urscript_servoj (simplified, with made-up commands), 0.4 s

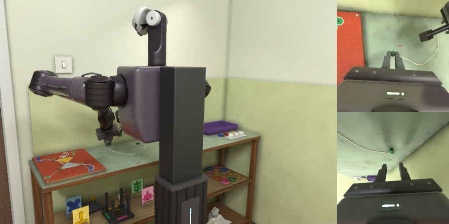R joints 43 14 -39 70 -46 -105 136, 622 -220 63, 28 -65 -71, 92 39 0, 34. L joints 95 29 -115 109 -44 -31 -25, 520 18 77, 52 -24 -82, -16 -97 18, 12. Torso joints 718. Base. Camera -801 553 525, 80 -57 -19, -58 -82 2
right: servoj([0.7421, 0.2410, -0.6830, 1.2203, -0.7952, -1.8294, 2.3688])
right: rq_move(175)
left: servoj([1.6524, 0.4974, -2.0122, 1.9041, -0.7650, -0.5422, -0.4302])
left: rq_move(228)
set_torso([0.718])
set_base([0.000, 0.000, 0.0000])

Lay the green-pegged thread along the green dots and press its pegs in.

right: servoj([0.7741, 0.2439, -0.8095, 1.0946, -0.7980, -1.7127, 2.4797])
right: rq_move(198)
left: servoj([1.6501, 0.4969, -2.0142, 1.9027, -0.7614, -0.5440, -0.4325])
left: rq_move(255)
set_torso([0.719])
set_base([0.000, 0.000, 0.0003])
